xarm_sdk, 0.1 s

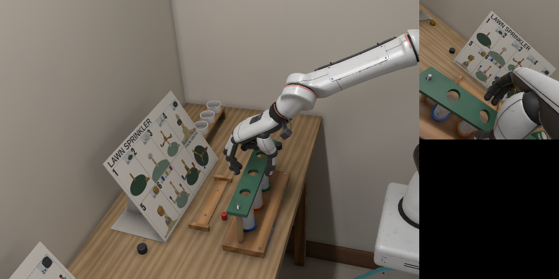R 548 134 168, 0 -1 -100, 100 8 0, 70, tips 21 21 177, 34 112 178, 9 112 178, -14 57 89, -30 55 81. Base. Camera 147 1163 1046, 38 -73 -57, -91 -40 -9
arm.set_servo_cartesian([547.7, 133.6, 167.6, -179.8, 0.8, 94.4])
arm.set_gripper_position(437)
arm.move_thumb(20.8, 20.6, 176.9)
arm.move_index(33.7, 111.7, 178.0)
arm.move_middle(8.7, 112.2, 178.1)
arm.move_ring(-14.1, 56.7, 89.4)
arm.move_little(-30.4, 54.9, 81.1)
base.move(0.0, 0.0, 0.0)

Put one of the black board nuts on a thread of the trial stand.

arm.set_servo_cartesian([548.3, 127.8, 193.0, -179.7, 0.9, 94.4])
arm.set_gripper_position(440)
arm.move_thumb(20.9, 20.5, 176.9)
arm.move_index(33.7, 112.2, 178.0)
arm.move_middle(8.7, 112.3, 178.1)
arm.move_ring(-14.1, 56.6, 92.2)
arm.move_little(-29.3, 55.1, 83.4)
base.move(0.1, 0.1, 0.0)
